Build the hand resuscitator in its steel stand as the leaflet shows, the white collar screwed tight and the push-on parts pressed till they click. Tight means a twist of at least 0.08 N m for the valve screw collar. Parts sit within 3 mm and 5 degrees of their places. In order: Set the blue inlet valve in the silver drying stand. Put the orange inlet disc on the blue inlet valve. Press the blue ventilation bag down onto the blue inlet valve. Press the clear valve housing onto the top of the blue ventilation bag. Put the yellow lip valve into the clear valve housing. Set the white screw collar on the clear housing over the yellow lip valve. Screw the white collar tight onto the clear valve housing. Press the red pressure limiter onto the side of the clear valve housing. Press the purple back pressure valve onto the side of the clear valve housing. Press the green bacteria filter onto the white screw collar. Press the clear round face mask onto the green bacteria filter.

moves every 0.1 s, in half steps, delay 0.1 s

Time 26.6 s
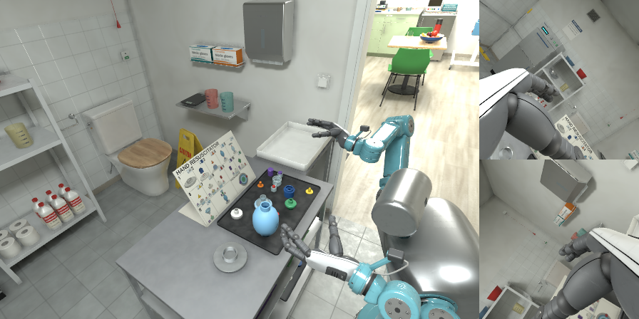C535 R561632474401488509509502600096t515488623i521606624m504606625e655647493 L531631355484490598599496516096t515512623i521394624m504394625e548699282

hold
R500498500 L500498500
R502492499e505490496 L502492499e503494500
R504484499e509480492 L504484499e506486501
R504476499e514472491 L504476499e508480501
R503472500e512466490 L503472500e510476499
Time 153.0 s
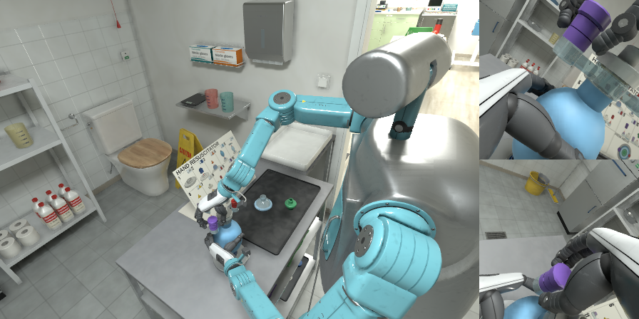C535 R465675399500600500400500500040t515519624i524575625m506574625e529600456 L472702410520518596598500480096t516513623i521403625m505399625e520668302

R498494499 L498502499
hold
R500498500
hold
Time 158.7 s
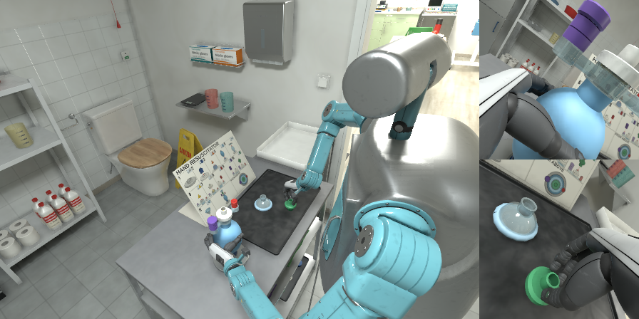C535 R544726475500600500456500590018t515527624i523566625m506554625e588628493 L472702410520518596598500480096t516513623i521403625m505399625e520668302

Rt501513497i499494499m499493497
Rt500508498i500497500
Rt500510497i500496499m500493496
Rt500513496i499494498m500492496
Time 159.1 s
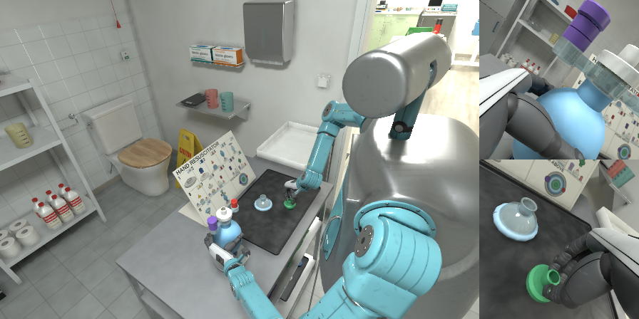C535 R544726475500600500456500590012t516531624i523563625m505554625e588628493 L472702410520518596598500480096t516513623i521403625m505399625e520668302

hold
R500496500t500515496i499493498m500491496
R500476500
R497450500500498500500
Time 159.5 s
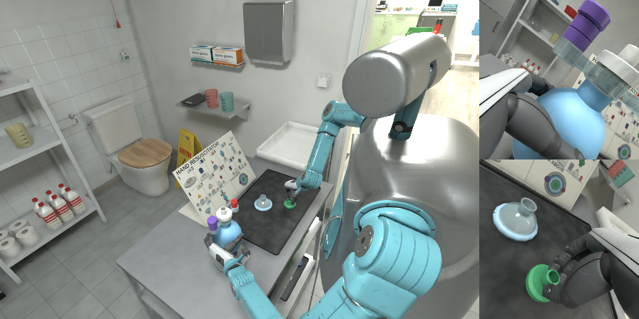C535 R544726475500600500456500590012t516531624i523562625m506553625e588628493 L472702410520518596598500480096t516513623i521403625m505399625e520668302

R493424496500494500500
R488406492500492500500
R475400486500488500500t500516495m499490495e519452514
R462404480500484500500t500518494i499492498m498489495e504456511
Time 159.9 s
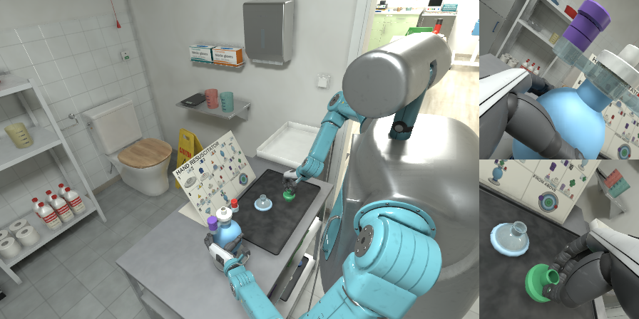C535 R542708474500600500452500588011t516531624i524562625m507553625e594620496 L472702410520518596598500480096t516513623i521403625m505399625e520668302

R448412474500480500500t500520493i499491497m498488494
R440420469500478500500t500518494i499492497m499490494
R432426462500476500500t501512496i498491497m500499499
R426432460500474500500m500501501
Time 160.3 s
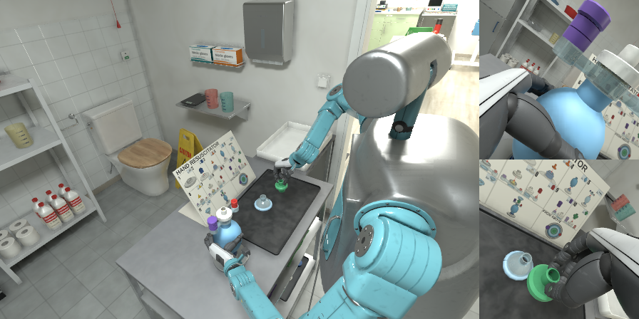C535 R528688467500600500438500578006t515534623i525564625m506547622e590612497 L472702410520518596598500480096t516513623i521403625m505399625e520667302

R422436459500472500500i498489496m500501501
R422438459500472500500t501512496i498488496m500499500e440472493
R422438459500472500500
R423438460500474500500
